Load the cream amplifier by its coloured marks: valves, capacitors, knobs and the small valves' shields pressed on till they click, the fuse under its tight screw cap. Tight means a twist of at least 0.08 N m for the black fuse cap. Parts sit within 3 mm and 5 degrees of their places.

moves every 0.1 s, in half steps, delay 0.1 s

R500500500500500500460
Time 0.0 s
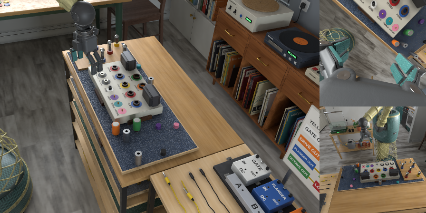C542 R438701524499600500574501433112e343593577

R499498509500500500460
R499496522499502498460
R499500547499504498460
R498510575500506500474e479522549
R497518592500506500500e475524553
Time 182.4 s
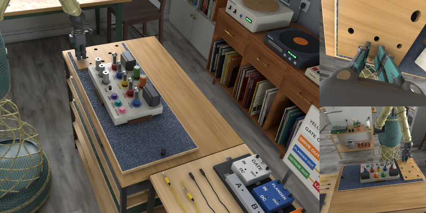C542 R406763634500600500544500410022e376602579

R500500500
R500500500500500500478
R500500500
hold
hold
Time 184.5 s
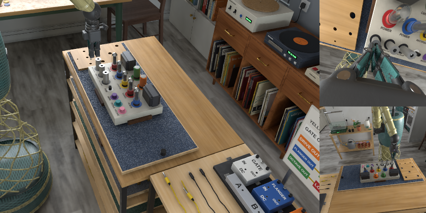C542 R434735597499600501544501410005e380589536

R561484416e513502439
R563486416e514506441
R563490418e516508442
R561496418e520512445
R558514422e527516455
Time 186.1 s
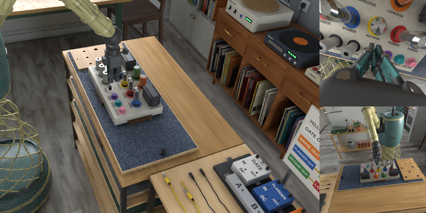C542 R460744562500600500544500410005e395597512

hold
R499502503
R501506502
R501508502
R500508500
R498510501
R498510501
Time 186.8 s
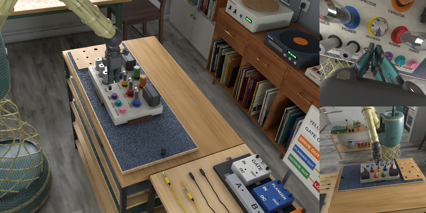C542 R460745562500600500544500410005e396598513

R500510500
R500512500
R500512500
R498510501
R499510503
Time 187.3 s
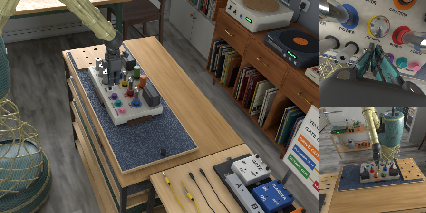C542 R460748562500600500544500410005e398599514

R501510502
R500508500
hold
hold
R498502501499500498512
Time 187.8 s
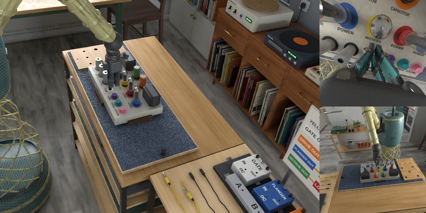C542 R460750562500600500544500410005e399600515

hold
hold
hold
hold
hold
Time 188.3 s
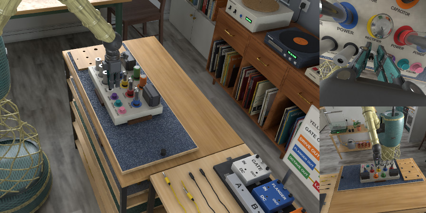C542 R460751562500600500544500410018e399600516

R500482500
R503466495500500500522e485490475
R508454472
R516452442
R525468418
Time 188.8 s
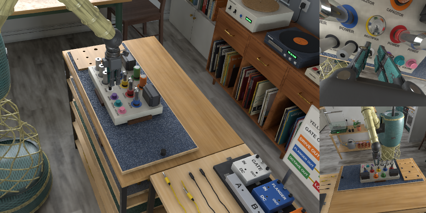C542 R461744559500600500544500410030e396598510

R529488404
R532504399
R533510398e505520433
R536514399e508524436
R539516403e510526442
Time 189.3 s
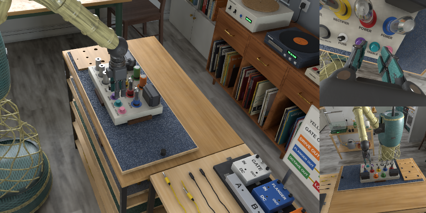C542 R469741534500600501544501410040e394600490

R547516406e514530447
R552516409e520534451
R559518413e523538456
R565516417e527540461
R571516423e533544466
